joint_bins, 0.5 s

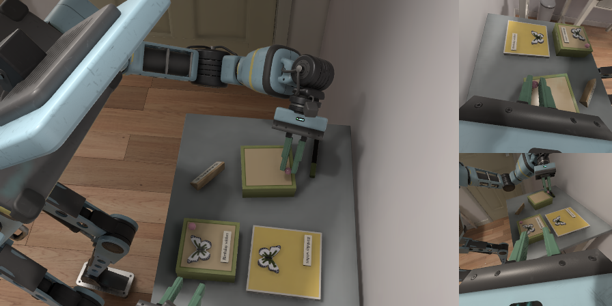R joints 73 42 -16 114 -72 81 -41, 478 -155 166, 4 91 -42, 100 -1 7, 30. L joints 83 35 -24 89 -86 97 -53, 573 203 83, 0 -74 -67, -100 -1 0, 14. Torso joints 287. Base. Camera 644 -456 1027, -18 56 -81, 95 31 0

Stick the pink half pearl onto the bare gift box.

128 128 128 128 128 128 128 70 121 126 126 127 124 122 123 20 128 128 128 128
